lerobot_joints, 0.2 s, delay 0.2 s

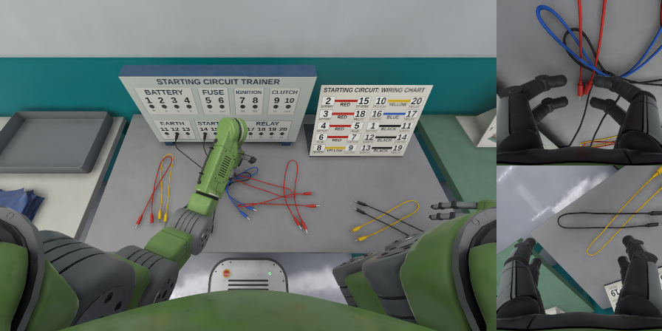R joints 71 7 49 62 67 -153 -66, 253 -646 979, 6 -3 -100, 49 87 0, 126, tips 18 -74 147, 18 74 147, -18 74 147, -18 -74 147. L joints -20 6 27 73 126 134 128, 506 65 863, 3 7 -100, -93 36 0, 33, tips 19 25 130, 18 -24 130, -18 -24 131, -18 24 131. Torso joints 768. Base. Head 0 60. Camera 99 -2 1597, 50 0 -87, 0 -100 0
{"right_j1.pos": 70.5, "right_j2.pos": 6.6, "right_j3.pos": 49.0, "right_j4.pos": 62.1, "right_j5.pos": 67.3, "right_j6.pos": -152.8, "right_j7.pos": -65.8, "right_grip.pos": 100, "right_thumb_x.pos": 18.4, "right_thumb_y.pos": -73.9, "right_thumb_z.pos": 146.7, "right_index_x.pos": 18.4, "right_index_y.pos": 73.7, "right_index_z.pos": 146.7, "right_middle_x.pos": -18.4, "right_middle_y.pos": 73.7, "right_middle_z.pos": 146.7, "right_ring_x.pos": -18.4, "right_ring_y.pos": -73.7, "right_ring_z.pos": 146.7, "left_j1.pos": -19.5, "left_j2.pos": 6.0, "left_j3.pos": 27.2, "left_j4.pos": 72.7, "left_j5.pos": 126.0, "left_j6.pos": 133.9, "left_j7.pos": 127.8, "left_grip.pos": 26, "left_thumb_x.pos": 18.8, "left_thumb_y.pos": 24.5, "left_thumb_z.pos": 130.1, "left_index_x.pos": 18.4, "left_index_y.pos": -24.5, "left_index_z.pos": 130.2, "left_middle_x.pos": -18.4, "left_middle_y.pos": -24.4, "left_middle_z.pos": 130.6, "left_ring_x.pos": -18.4, "left_ring_y.pos": 24.3, "left_ring_z.pos": 130.6, "t1.pos": 767.6, "forward.pos": 0.0, "left.pos": 0.0, "turn_left.pos": 0.0, "pan.pos": 0.1, "tilt.pos": 60.0}

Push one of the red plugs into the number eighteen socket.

{"right_j1.pos": 70.4, "right_j2.pos": 6.7, "right_j3.pos": 48.9, "right_j4.pos": 62.1, "right_j5.pos": 67.2, "right_j6.pos": -152.7, "right_j7.pos": -65.8, "right_grip.pos": 100, "right_thumb_x.pos": 18.4, "right_thumb_y.pos": -73.8, "right_thumb_z.pos": 146.7, "right_index_x.pos": 18.4, "right_index_y.pos": 73.6, "right_index_z.pos": 146.7, "right_middle_x.pos": -18.4, "right_middle_y.pos": 73.6, "right_middle_z.pos": 146.7, "right_ring_x.pos": -18.4, "right_ring_y.pos": -73.6, "right_ring_z.pos": 146.7, "left_j1.pos": -16.5, "left_j2.pos": 18.1, "left_j3.pos": 22.9, "left_j4.pos": 55.5, "left_j5.pos": 124.6, "left_j6.pos": 139.8, "left_j7.pos": 121.9, "left_grip.pos": 18, "left_thumb_x.pos": 18.8, "left_thumb_y.pos": 18.5, "left_thumb_z.pos": 130.1, "left_index_x.pos": 18.4, "left_index_y.pos": -19.4, "left_index_z.pos": 130.3, "left_middle_x.pos": -18.4, "left_middle_y.pos": -19.4, "left_middle_z.pos": 130.6, "left_ring_x.pos": -18.4, "left_ring_y.pos": 19.3, "left_ring_z.pos": 130.6, "t1.pos": 767.6, "forward.pos": 0.2, "left.pos": 0.0, "turn_left.pos": 0.0, "pan.pos": 0.1, "tilt.pos": 60.0}
